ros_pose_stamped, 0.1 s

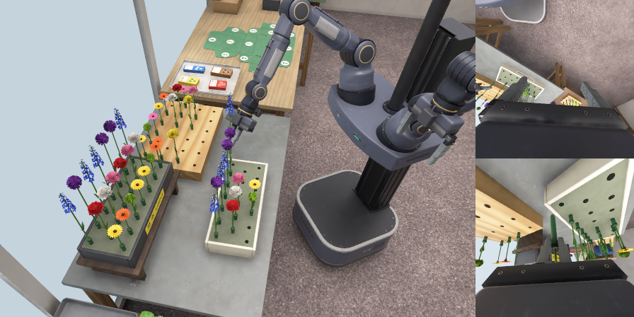R 650 -108 912, 59 31 -74, -46 89 0, 13. L 300 371 1234, 19 0 -98, 0 100 0, 110. Base. Camera 988 795 1914, -25 -61 -75, -93 37 1
right_pose: {position: {x: 0.6500, y: -0.1076, z: 0.9120}, orientation: {x: -0.221, y: 0.907, z: 0.084, w: 0.348}}
right_gripper: {position: 0.0131}
left_pose: {position: {x: 0.2999, y: 0.3706, z: 1.2344}, orientation: {x: -0.001, y: 0.996, z: 0.000, w: 0.094}}
left_gripper: {position: 0.1100}
base: {forward: 0.0000, left: 0.0000, turn_left: 0.000}

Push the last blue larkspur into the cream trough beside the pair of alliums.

right_pose: {position: {x: 0.6487, y: -0.0835, z: 0.8962}, orientation: {x: -0.230, y: 0.905, z: 0.088, w: 0.346}}
right_gripper: {position: 0.0125}
left_pose: {position: {x: 0.3000, y: 0.3706, z: 1.2344}, orientation: {x: 0.000, y: 0.996, z: 0.000, w: 0.094}}
